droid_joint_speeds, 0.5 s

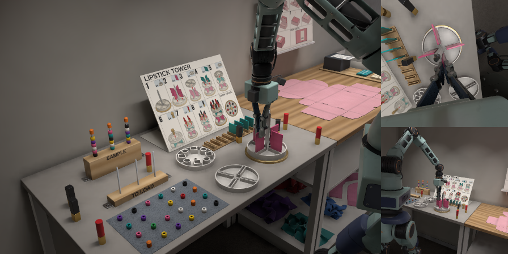R joints 3 47 -40 109 42 39 47, 410 -273 842, -2 -5 -100, -91 41 0, 3. Torso joints 369. Base. Camera 148 854 1408, 38 -82 -43, -91 -41 -3

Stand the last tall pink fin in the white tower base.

[0.15, 0.02, 0.09, -0.03, 0.07, 0.03, -0.12, 1.00, 0.000, 0.000, 0.000, 0.000]
